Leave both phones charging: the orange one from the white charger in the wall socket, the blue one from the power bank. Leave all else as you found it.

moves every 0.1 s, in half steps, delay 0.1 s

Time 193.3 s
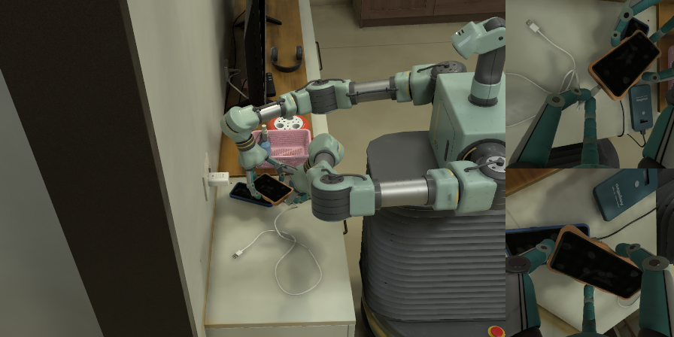C539 R489799603531594490552474418097t500435648i545526647m454524647e537739631 L509791574460590519461465585069t500612626i507497645m493497645e530719495

L497498505
L496500507
L496500507
L498500507i496502499m505502499
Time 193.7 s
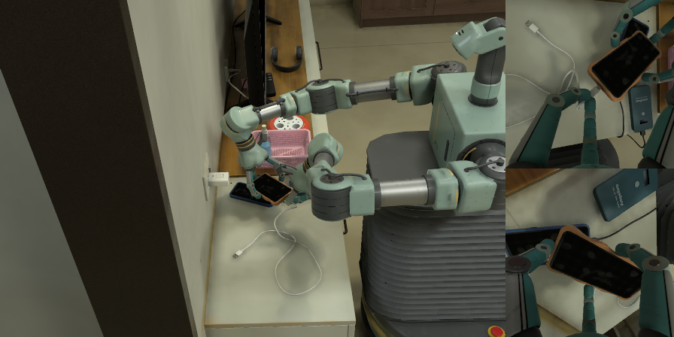C539 R489799603531594490552475418097t500435647i545525647m454524647e537739631 L508791574460590519461465585069t500612626i507497645m493496645e530719496

R503494497 Li494503498m508504497
Li491504497m511506495
Li487506494m515509492
Li485507492m516509490
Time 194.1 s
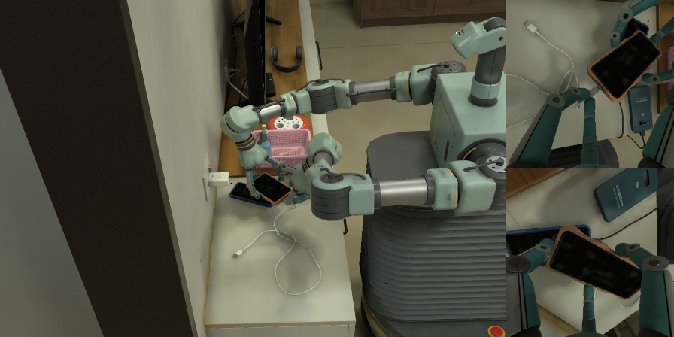C539 R489799604531595490551475418097t500434647i545525647m454524647e537739632 L508792575460590518461465585070t500612626i508496646m492495647e530719497

Li482507490m518509488
hold
hold
L499494504
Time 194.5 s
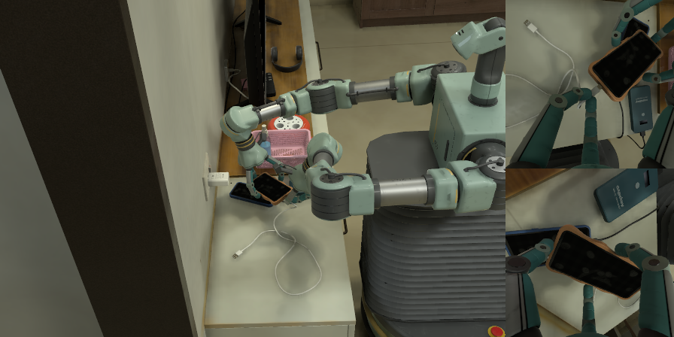C539 R489799604531595490551475418097t500434647i545525647m454523647e537739632 L508792575460590518461465585068t500612626i506499646m492498646e530719497

L498492507
L497490509
L495492512
L495496512
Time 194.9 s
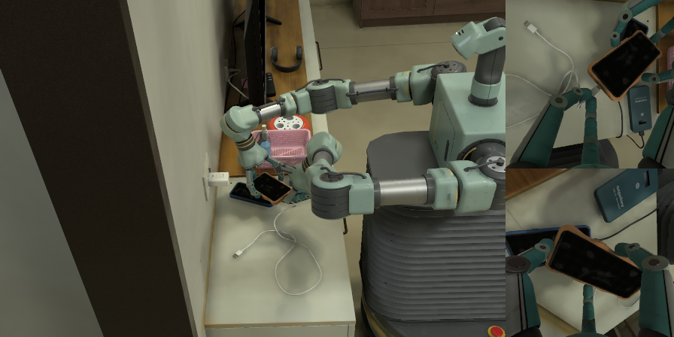C539 R489799604531595491552475418097t500433647i545524647m454523647e537739632 L508791575460590518461465585068t500612626i506499646m492498646e530719497

L495498512
L495498512
hold
hold
